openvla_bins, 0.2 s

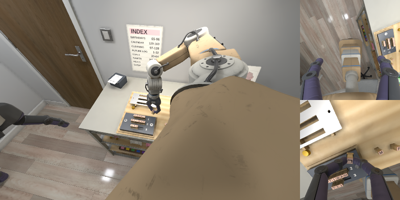R 22 69 714, 0 64 77, 79 47 -39, 9, tips 0 -13 145, 0 12 146. L -289 119 278, 0 64 77, 50 -66 56, 126, tips 0 75 146, 0 -74 147. Base. Head -60 50. Camera 698, 0 -64 -77

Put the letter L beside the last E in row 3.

100 146 112 128 180 189 0 128 128 128 128 128 128 128 128 128 128 128 128 255 128 128 128 128 128 128 128 128 128 128 128
